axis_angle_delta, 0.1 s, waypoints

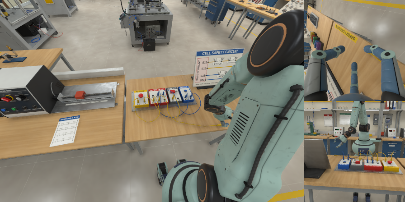R 258 -317 130, -10 -72 -69, 9 68 -72, 54, tips 0 -35 146, 30 18 146, -31 18 147. Base. Camera 44 200 716, 58 -8 -81, -14 -99 0

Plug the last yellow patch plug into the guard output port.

position: -0.7 -0.3 -6.6; rotation: -0.28 -0.09 0.96 3.2; gripper: 5.5; thumb: 0.0 0.1 0.0; index: 0.0 0.0 0.0; middle: 0.0 0.0 0.0
base: 0.0 0.0 0.0
